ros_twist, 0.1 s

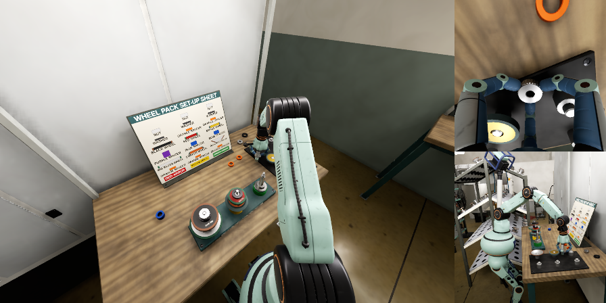R 455 -379 862, 1 0 -100, 59 -81 0, 33, tips 0 -25 132, 21 13 132, -21 12 132. Base. Head -36 44. Camera 39 161 1536, 58 -43 -69, -59 -80 0

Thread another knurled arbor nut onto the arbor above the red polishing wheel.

twist: {linear: {x: -0.030, y: 0.053, z: 0.130}, angular: {x: 0.00, y: 0.00, z: 0.41}}
gripper: {position: 0.019}
thumb: {thumb_x: 0.000, thumb_y: 0.000, thumb_z: 0.000}
index: {index_x: 0.003, index_y: -0.010, index_z: -0.002}
middle: {middle_x: 0.000, middle_y: 0.000, middle_z: 0.000}
cmd_vel: {linear: {x: 0.000, y: 0.000}, angular: {z: 0.00}}
head: {pan: 0.00, tilt: 0.00}
